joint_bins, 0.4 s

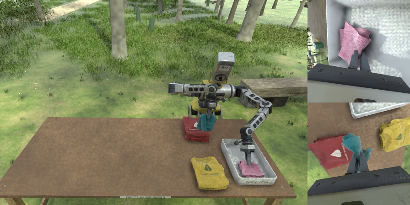R joints 123 41 -92 100 -70 101 -29, 428 -168 992, 17 -1 -99, 99 -2 17, 8. L joints 96 17 -111 72 -120 53 -18, 667 80 779, 68 -1 -73, -73 0 -68, 8. Torso joints 228. Base. Camera 1504 -596 1803, -84 3 -54, 2 100 2

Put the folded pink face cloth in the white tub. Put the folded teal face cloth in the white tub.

128 128 128 128 128 128 128 12 128 129 128 130 127 128 130 42 128 128 128 128
